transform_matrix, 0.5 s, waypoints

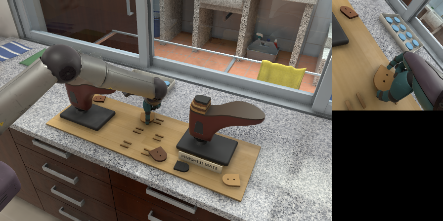R 634 -286 27, -4 10 -99, 92 40 0, 41, tips 15 6 124, 15 81 125, 6 44 68, -10 41 61, -21 40 55. Base. Camera -237 -674 785, 75 26 -61, 33 -94 0
matrix: -0.400 0.916 -0.038 0.634 0.911 0.401 0.099 -0.286 0.106 0.005 -0.994 0.027; gripper: 0.041; thumb: 0.015 0.006 0.124; index: 0.015 0.081 0.125; middle: 0.006 0.044 0.068; ring: -0.010 0.041 0.061; little: -0.021 0.040 0.055
base: 0.000 0.000 0.000

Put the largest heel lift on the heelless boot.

matrix: 0.143 0.990 -0.002 0.672 0.988 -0.142 0.067 -0.215 0.066 -0.012 -0.998 0.171; gripper: 0.027; thumb: 0.015 0.011 0.124; index: 0.015 0.077 0.125; middle: 0.006 0.043 0.069
